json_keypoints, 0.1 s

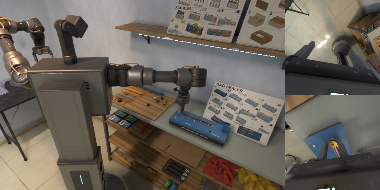R 244 -644 86, 0 0 -100, 68 -74 0, 32. L 534 380 359, 0 0 -100, 0 -100 0, 110. Base. Camera -819 -331 864, 86 -2 -52, -3 -100 -1
{"right": {"points": [244.2, -643.9, 206.3, 226.6, -624.8, 86.4, 261.5, -662.7, 86.3]}, "left": {"points": [533.9, 380.4, 478.5, 533.8, 315.4, 358.5, 533.9, 445.4, 358.5]}, "base": [0.0, 0.0, 0.000]}

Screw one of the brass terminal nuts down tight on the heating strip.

{"right": {"points": [244.3, -644.0, 206.0, 220.0, -635.2, 86.1, 268.3, -652.9, 86.0]}, "left": {"points": [534.0, 380.4, 478.5, 534.0, 315.4, 358.5, 534.0, 445.4, 358.5]}, "base": [0.0, 0.0, -0.001]}
